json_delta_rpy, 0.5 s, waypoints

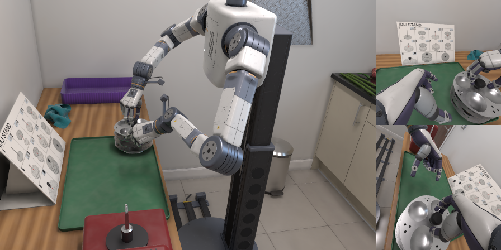R 402 -158 146, 1 -1 -100, 56 83 -1, 39, tips 15 20 124, 24 74 125, 7 73 125, -10 40 66, -21 39 60. L 386 -7 147, 7 -64 -77, -99 -11 0, 61, tips 15 5 124, 15 -98 125, 6 -44 74, -10 -41 66, -22 -39 60. Base. Camera 466 1201 862, -20 -86 -48, -98 19 6

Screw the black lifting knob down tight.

{"right": {"position": {"x": 1.3, "y": -0.6, "z": 0.3}, "rotation": {"roll": 0.5, "pitch": 0.3, "yaw": 45.9}, "thumb": {"thumb_x": -0.1, "thumb_y": -0.2, "thumb_z": 0.0}, "index": {"index_x": 0.0, "index_y": 0.7, "index_z": 0.0}, "middle": {"middle_x": 0.0, "middle_y": -0.1, "middle_z": 0.0}, "ring": {"ring_x": -0.1, "ring_y": 0.4, "ring_z": -0.2}, "little": {"little_x": 0.3, "little_y": 0.0, "little_z": 0.1}}, "left": {"position": {"x": -0.1, "y": 0.2, "z": 0.1}, "grip": 0.64, "thumb": {"thumb_x": 0.0, "thumb_y": -0.1, "thumb_z": 0.0}, "index": {"index_x": 0.2, "index_y": -0.6, "index_z": 0.0}, "middle": {"middle_x": 0.0, "middle_y": -0.1, "middle_z": -0.1}, "ring": {"ring_x": 0.0, "ring_y": 0.0, "ring_z": -0.5}, "little": {"little_x": 0.2, "little_y": 0.0, "little_z": 0.0}}, "base": {"forward": 0.0, "left": 0.1, "turn_left": 0.0}}
